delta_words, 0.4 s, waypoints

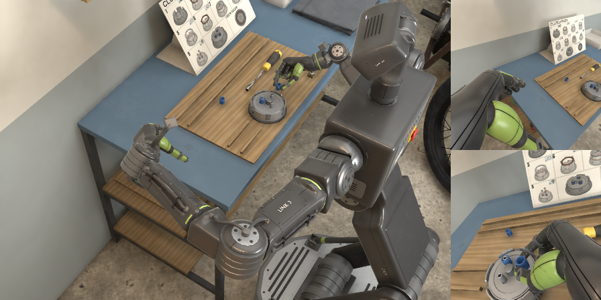R 200 1334 1366, -57 57 -59, -73 -1 68, 6, tips 16 32 124, 16 60 126, 6 44 67, -10 41 60, -22 40 54. L -125 1076 888, 51 77 39, 61 1 -80, 96, tips 15 12 123, 21 -106 124, 4 -106 125, -13 -107 122, -28 -104 102. Base. Camera 1434, 1 78 63, 100 -1 0

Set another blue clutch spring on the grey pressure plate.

R left 9 down 4 near 6 close 6t501506498i500494499m500500500r500500500l501500499 L right 0 B500500500
